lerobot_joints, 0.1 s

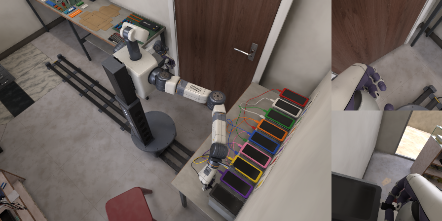R joints 75 65 99 77 -101 -53 55, -175 -814 917, -10 -32 -94, -99 11 6, 0, tips 12 38 104, 18 58 108, 7 45 63, -10 43 56, -22 41 51. L joints 15 27 -27 126 52 -96 54, 365 65 782, -51 -44 -74, -86 21 46, 14, tips 17 -26 106, 17 -67 108, 7 -43 74, -10 -40 66, -21 -39 60. Torso joints 604. Base. Camera -444 -924 2104, 31 45 -84, 72 -69 -10
{"right_j1.pos": 74.7, "right_j2.pos": 65.0, "right_j3.pos": 98.6, "right_j4.pos": 77.4, "right_j5.pos": -101.4, "right_j6.pos": -52.9, "right_j7.pos": 55.5, "right_grip.pos": 0, "right_thumb_x.pos": 12.4, "right_thumb_y.pos": 38.1, "right_thumb_z.pos": 104.4, "right_index_x.pos": 18.3, "right_index_y.pos": 57.8, "right_index_z.pos": 107.9, "right_middle_x.pos": 6.5, "right_middle_y.pos": 44.9, "right_middle_z.pos": 63.2, "right_ring_x.pos": -9.9, "right_ring_y.pos": 43.2, "right_ring_z.pos": 56.1, "right_little_x.pos": -22.2, "right_little_y.pos": 41.3, "right_little_z.pos": 50.8, "left_j1.pos": 14.7, "left_j2.pos": 27.0, "left_j3.pos": -27.0, "left_j4.pos": 126.2, "left_j5.pos": 51.9, "left_j6.pos": -96.4, "left_j7.pos": 54.3, "left_grip.pos": 15, "left_thumb_x.pos": 17.1, "left_thumb_y.pos": -26.2, "left_thumb_z.pos": 106.2, "left_index_x.pos": 17.2, "left_index_y.pos": -67.3, "left_index_z.pos": 107.8, "left_middle_x.pos": 6.5, "left_middle_y.pos": -43.2, "left_middle_z.pos": 74.4, "left_ring_x.pos": -9.7, "left_ring_y.pos": -39.9, "left_ring_z.pos": 65.9, "left_little_x.pos": -21.3, "left_little_y.pos": -38.8, "left_little_z.pos": 59.7, "t1.pos": 604.3, "forward.pos": 0.0, "left.pos": 0.0, "turn_left.pos": 0.0}

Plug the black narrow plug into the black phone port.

{"right_j1.pos": 74.0, "right_j2.pos": 65.9, "right_j3.pos": 99.3, "right_j4.pos": 74.7, "right_j5.pos": -102.7, "right_j6.pos": -53.0, "right_j7.pos": 57.3, "right_grip.pos": 0, "right_thumb_x.pos": 22.5, "right_thumb_y.pos": 63.5, "right_thumb_z.pos": 84.6, "right_index_x.pos": 25.6, "right_index_y.pos": 30.0, "right_index_z.pos": 85.3, "right_middle_x.pos": 6.5, "right_middle_y.pos": 44.9, "right_middle_z.pos": 63.2, "right_ring_x.pos": -9.9, "right_ring_y.pos": 43.4, "right_ring_z.pos": 55.9, "right_little_x.pos": -22.0, "right_little_y.pos": 41.3, "right_little_z.pos": 50.8, "left_j1.pos": 15.0, "left_j2.pos": 26.7, "left_j3.pos": -27.4, "left_j4.pos": 126.2, "left_j5.pos": 51.5, "left_j6.pos": -96.6, "left_j7.pos": 54.6, "left_grip.pos": 15, "left_thumb_x.pos": 17.1, "left_thumb_y.pos": -25.6, "left_thumb_z.pos": 106.8, "left_index_x.pos": 17.1, "left_index_y.pos": -67.2, "left_index_z.pos": 107.9, "left_middle_x.pos": 6.6, "left_middle_y.pos": -43.3, "left_middle_z.pos": 74.6, "left_ring_x.pos": -9.7, "left_ring_y.pos": -39.9, "left_ring_z.pos": 65.9, "left_little_x.pos": -20.8, "left_little_y.pos": -38.8, "left_little_z.pos": 59.1, "t1.pos": 604.4, "forward.pos": 0.0, "left.pos": 0.0, "turn_left.pos": 0.0}
